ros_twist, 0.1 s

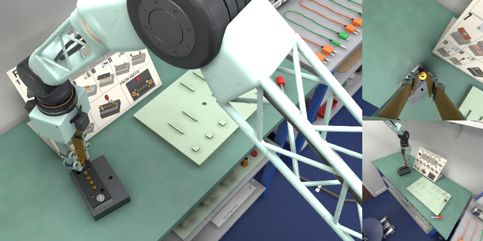R 901 138 107, 0 0 -100, 39 -92 0, 27. Camera 294 377 1041, 42 -44 -79, -72 -69 0

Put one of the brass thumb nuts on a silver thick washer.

twist: {linear: {x: 0.000, y: 0.000, z: 0.000}, angular: {x: 0.00, y: 0.00, z: 0.00}}
gripper: {position: 0.042}
